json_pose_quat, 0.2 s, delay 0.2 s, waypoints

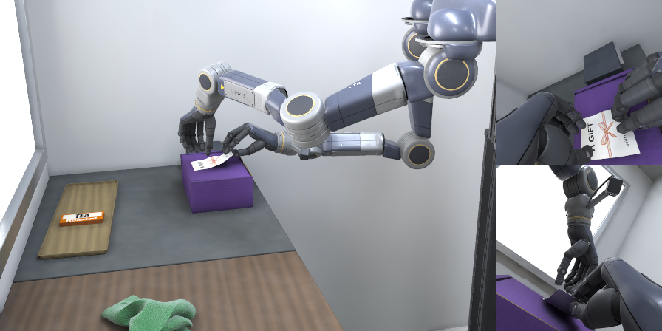R 598 -71 118, 82 34 -45, 42 18 89, 0, tips 15 41 124, 21 51 126, 4 52 125, -12 47 121, -28 49 110. L 658 -36 137, 0 1 -100, -66 75 1, 24, tips 15 -27 124, 21 -67 125, 4 -66 126, -13 -67 122, -27 -69 109. Base. Camera 271 1506 610, 16 -94 -31, -99 -16 -3
{"right": {"position": [0.598, -0.071, 0.118], "rotation": [0.292, 0.472, 0.709, 0.435], "gripper": 0.000, "thumb": [0.015, 0.041, 0.124], "index": [0.021, 0.051, 0.126], "middle": [0.004, 0.052, 0.125], "ring": [-0.012, 0.047, 0.121], "little": [-0.028, 0.049, 0.110]}, "left": {"position": [0.658, -0.036, 0.137], "rotation": [0.001, 0.350, -0.937, -0.003], "gripper": 0.024, "thumb": [0.015, -0.027, 0.124], "index": [0.021, -0.067, 0.125], "middle": [0.004, -0.066, 0.126], "ring": [-0.013, -0.067, 0.122], "little": [-0.027, -0.069, 0.109]}, "base": [0.000, 0.000, 0.000]}

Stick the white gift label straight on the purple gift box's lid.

{"right": {"position": [0.596, -0.071, 0.113], "rotation": [0.287, 0.472, 0.711, 0.434], "gripper": 0.001, "thumb": [0.017, 0.053, 0.119], "index": [0.020, 0.044, 0.122], "middle": [0.005, 0.049, 0.124], "little": [-0.028, 0.049, 0.109]}, "left": {"position": [0.661, -0.048, 0.098], "rotation": [-0.002, 0.351, -0.936, -0.001], "gripper": 0.025, "middle": [0.004, -0.065, 0.125]}, "base": [0.001, 0.000, 0.000]}
